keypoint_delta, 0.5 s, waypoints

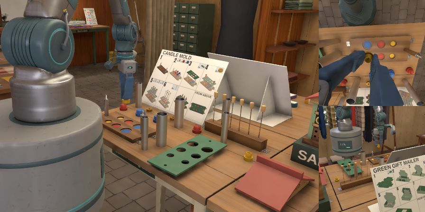R -124 369 1161, 0 100 -1, -40 1 92, 19. Base. Camera 522, 1 33 94, 100 -3 0

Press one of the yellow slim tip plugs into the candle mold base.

R425558564492500522507499487 B500501500
